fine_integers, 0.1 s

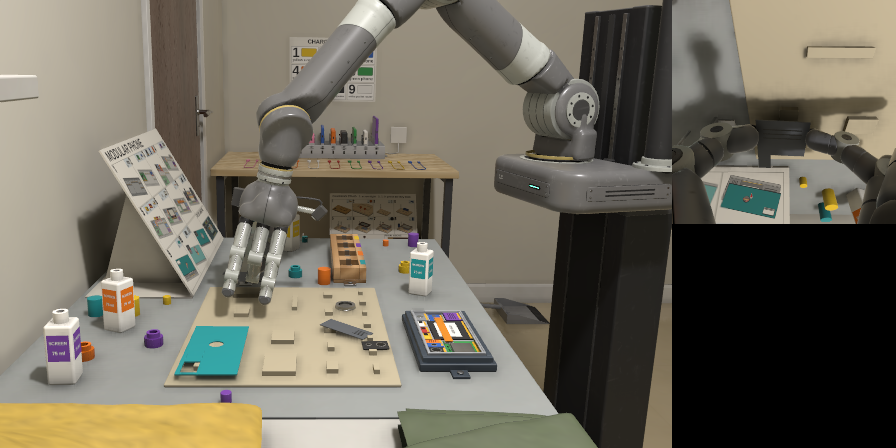R 710 63 42, 18 -6 -98, 30 95 0, 45, tips 0 -37 158, 30 117 164, 0 31 160, -30 116 164. Camera 914 1213 407, -29 -93 -23, -96 29 2
71014,6273,4165,4562,29195,-416,4476,0,-3671,15849,3034,11676,16356,0,3134,16028,-3034,11646,16384

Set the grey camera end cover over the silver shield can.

70713,6710,4223,4560,29192,-415,4208,0,-3614,15858,3034,11685,16309,0,2981,15980,-3034,11630,16399
